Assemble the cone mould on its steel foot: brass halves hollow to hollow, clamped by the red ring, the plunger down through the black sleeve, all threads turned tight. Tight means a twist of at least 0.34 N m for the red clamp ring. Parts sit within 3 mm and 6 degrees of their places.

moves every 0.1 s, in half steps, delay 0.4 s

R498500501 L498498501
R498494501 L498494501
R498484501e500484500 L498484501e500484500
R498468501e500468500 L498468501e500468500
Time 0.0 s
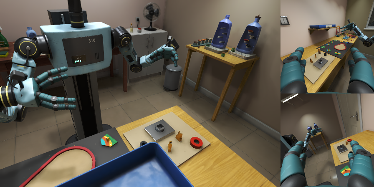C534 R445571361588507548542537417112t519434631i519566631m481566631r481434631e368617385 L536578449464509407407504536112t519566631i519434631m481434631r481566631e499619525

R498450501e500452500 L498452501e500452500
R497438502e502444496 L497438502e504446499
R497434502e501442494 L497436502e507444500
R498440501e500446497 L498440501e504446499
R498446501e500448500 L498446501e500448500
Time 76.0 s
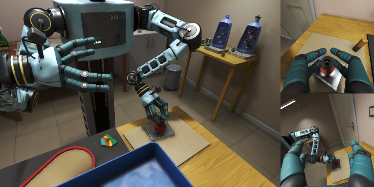C534 R475541343588507547542537417112t519434631i519566631m481566631r481434631e399587367 L532620384562558448436500423008t519515629i519490627m481478631r481522631e557543428

Li500486502m500494500r500506500
Lm500495501r500506501
Lt500502500r500503500
Lm500499500r500501500
hold
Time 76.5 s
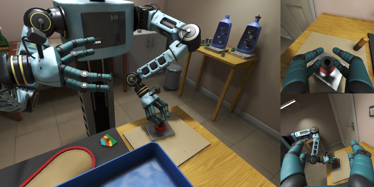C534 R475541343588507547542537417112t519434631i519566631m481566631r481434631e399587367 L532622384562558448436500423026t519523630i519481630m481476631r481524631e556544428

hold
L500482503
L500468500
L500458493
L499462481499500498500t500496500i500504500m500504500r500495500
L494466460t500497499i500505499m500505499r500495499
L489472439t500497500i500503500m500504500r500496500
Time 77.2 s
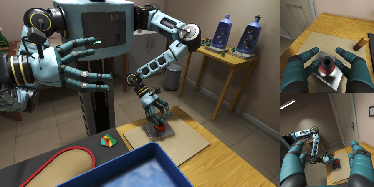C534 R475541343588507547542537417112t519434631i519566631m481566631r481434631e399587367 L532621384562558448436500423040t519528631i519472631m481472631r481528631e556543428

L485476413499500498500t500498500i500504500m500504500r500496500
L482482395t500501501i500499501m500499501r500501501
L481488383496500498500t500497499i500504499m500505499r500495499
L481494383t500499500i500499500m500499500r500501500
L481498393m500499500
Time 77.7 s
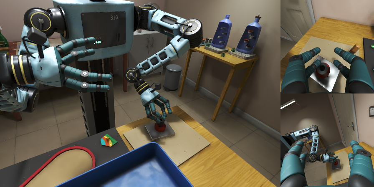C534 R475541343588507547542537417112t519434631i519566631m481566631r481434631e399587367 L531614378563558448436500423033t519525630i519476630m481476631r481524631e556539427

L484502408497502500500t500501501
L487508430
L491512450
L495516472
L496518488
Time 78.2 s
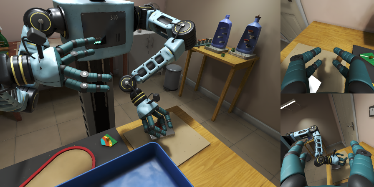C534 R475541343588507547542537417112t519434631i519566631m481566631r481434631e399587367 L527611355564556448437501423030t519523631i519477630m481477631r481523631e546540419

L500516500
hold
hold
hold
hold
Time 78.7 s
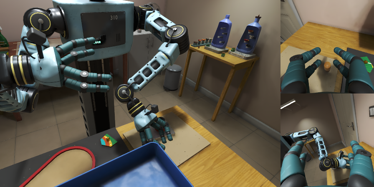C534 R475541343588507547542537417112t519434631i519566631m481566631r481434631e399587367 L525614344564556447436500423032t519524631i519476631m481476631r481524631e540543415

L501512502
L500524500
L498530501
L500528503
L501524504
L501524504t500494500i500505500m500506500r500495500
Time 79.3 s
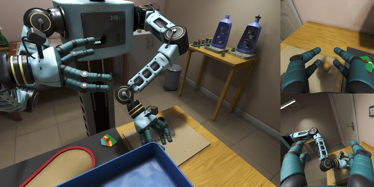C534 R475541343588507547542537417112t519434631i519566631m481566631r481434631e399587367 L525616344564556447436500423032t519524631i519476631m481476631r481524631e539544415

L500518503t500488500i500511500m500512500r500489500
L500512503i500511500r500489500
L500506503i500504500m500502500r500499500
Li500504500m500499499r500501499
Lt500497499i500503499m500507498r500493498
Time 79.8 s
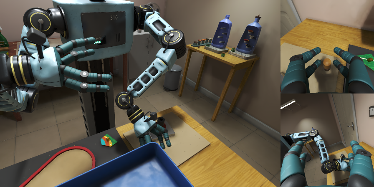C534 R475541343588507547542537417112t519434631i519566631m481566631r481434631e399587367 L525622344564556447436500423029t519522631i519477631m481477631r481523631e537548415

Lt500495497i500508497m500513496r500487496
Lt500494497i500509496m500515495r500485495
hold
L501494502
L501486502t500501501i500498501m500510497r500490497
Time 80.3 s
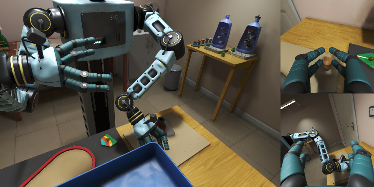C534 R475541343588507547542537417112t519434631i519566631m481566631r481434631e399587367 L525624343563556447436500423008t519511631i519487631m481482631r481519631e537549415

L501468502t500503501i500496502m500507498r500493498
L501450504
L500440503t500499499i500502499m500512496r500488496
L500442503t500496498i500505497m500514495r500486495
L501460502499500498500t500496499
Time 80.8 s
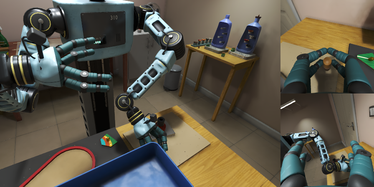C534 R475541343588507547542537417112t519434631i519566631m481566631r481434631e399587367 L525623343563556447436500423000t519507629i519493628m481483631r481518631e537549415

Li500503499
Lt500501501i500498501m500510497r500490497
Lt500503501i500496502m500507498r500493498
Lt500502500i500498500m500509497r500491497
Lt500497499i500504498m500514495r500486495
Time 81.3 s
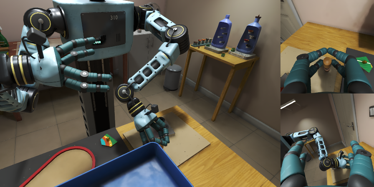C534 R475541343588507547542537417112t519434631i519566631m481566631r481434631e399587367 L525613343563556446436500424000t519507628i519493628m481483632r481518631e540542415

hold
L500490507
L501476512t500499499
L504460527t500503501i500496502m500507498r500493498
L508450546
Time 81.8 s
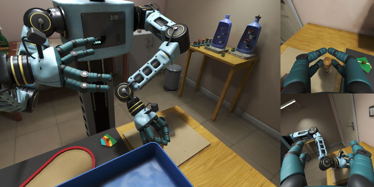C534 R475541343588507547542537417112t519434631i519566631m481566631r481434631e399587367 L525612343564555446436500424000t519507629i519492628m481483632r481518631e540542415

L512450572t500501501i500499501m500509497r500491497e545458525
L516454599t500497499i500505498m500514495r500486495e553456533
L520464618
L521474630
L521486627
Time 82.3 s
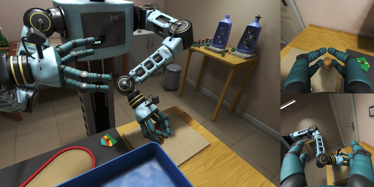C534 R475541343588507547542537417112t519434631i519566631m481566631r481434631e399587367 L526606348563555446435500424002t519509630i519490629m481483632r481518631e543538417

L518496615t500503501i500496502m500507498r500493498
L516504594
L511510571t500501500i500498500m500509497r500491497
L508516549t500496498i500505497m500514494r500486495
L502520528
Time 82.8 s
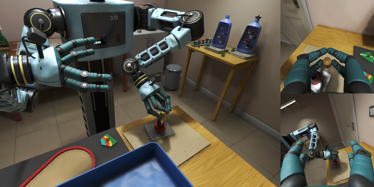C534 R475541343588507547542537417112t519434631i519566631m481566631r481434631e399587367 L530600373563555445435499424000t519507629i519493628m481483632r481518631e555531426

L502518513i500504498m500514495
L501512504t500501501i500499501m500509497r500490497
Lt500503502i500496502m500506498r500493498
Lt500503501
Lt500499499i500502499m500511496r500488496
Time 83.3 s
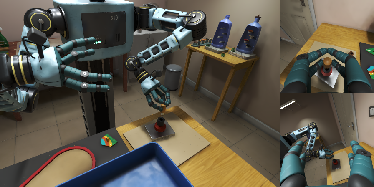C534 R475541343588507547542537417112t519434631i519566631m481566631r481434631e399587367 L531602385563555446435500424000t519506628i519493628m481483631r481518631e559531430

Lt500496498i500505498m500514495r500486495
hold
hold
L500504503t500501501i500499501m500510497r500490497
L500510503t500503501i500496501m500507498r500493498
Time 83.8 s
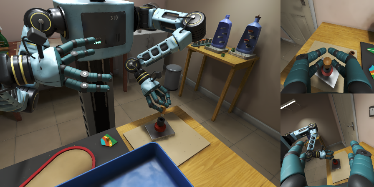C534 R475541343588507547542537417112t519434631i519566631m481566631r481434631e399587367 L532603385564555446436500424000t519508629i519491629m481483631r481518632e559532430

L500516503t500503501
L500522503t500499499i500502499m500512496r500488496
L501526504t500496499i500506498m500514495r500486495
L501528504
L500528503501500502500i500503499
L500526503t500501501i500499501m500510497r500490497
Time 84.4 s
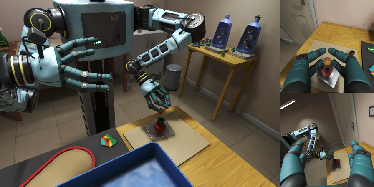C534 R475541343588507547542537417112t519434631i519566631m481566631r481434631e399587367 L531605385564555446436500424003t519509630i519490629m481483632r481518632e559533429

L500522503t500503501i500496502m500507498r500493498
L500518503500500500500i500496501
L500512503t500499499i500502499m500512496r500488496
L500508503t500497498i500505497m500514495r500486495
Lt500501499i500501499m500509496r500491496
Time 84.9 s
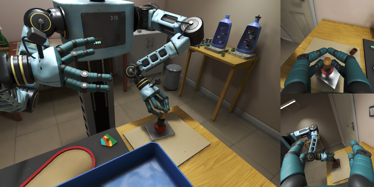C534 R475541343588507547542537417112t519434631i519566631m481566631r481434631e399587367 L532611385564556447436500423000t519507630i519492629m481483632r481518632e558537428

Lt500510502i500491502m500500499r500499499
L501500502t500515502i500485503m500494499r500505499
Lt500513502i500486503m500494500r500505500
Lm500495500r500505500
Lr500502500
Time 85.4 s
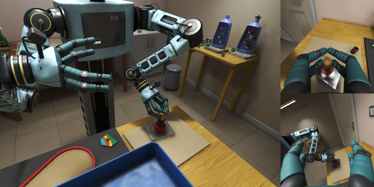C534 R475541343588507547542537417112t519434631i519566631m481566631r481434631e399587367 L531614385564556447436500423000t519509629i519492628m481483631r481518631e557539428

Li500498500m500499500
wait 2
L500488503t500512500i500488500m500489500r500512500
L500474503t500515500i500485500m500485500r500515500
L498458504
L495448506m500493500
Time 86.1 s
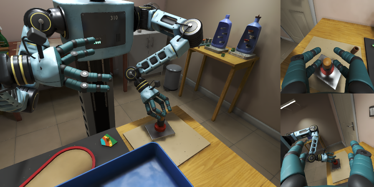C534 R475541343588507547542537417112t519434631i519566631m481566631r481434631e399587367 L532614385564556447436500423031t519523631i519477631m481476631r481523631e557539428

L489442513
L484438516r500501500
L478440521
L475446523
L476456522
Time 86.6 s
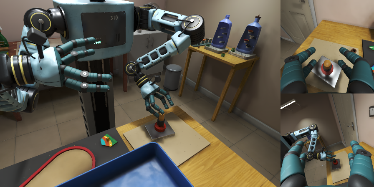C534 R475541343588507547542537417112t519434631i519566631m481566631r481434631e399587367 L531607385563556447436500424059t519538631i519463631m481463631r481537631e558535429

L479468519
L488482514
hold
hold
hold
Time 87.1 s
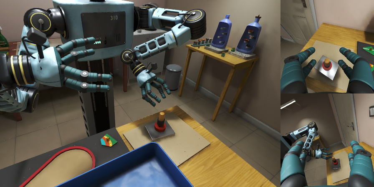C534 R475541343588507547542537417112t519434631i519566631m481566631r481434631e399587367 L526595389563556447436500424060t519538631i519462631m481462631r481538631e558530429

hold
hold
hold
hold
hold
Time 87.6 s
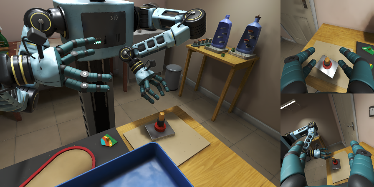C534 R475541343588507547542537417112t519434631i519566631m481566631r481434631e399587367 L525594390564556447436500423060t519538631i519462631m481462631r481538631e558529428

hold
hold
hold
hold
hold
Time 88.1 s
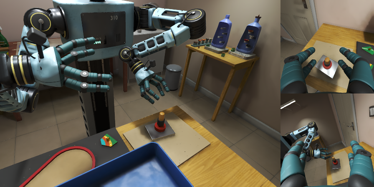C534 R475541343588507547542537417112t519434631i519566631m481566631r481434631e399587367 L525594390564556447436500423060t519538631i519462631m481462631r481538631e558530428

done
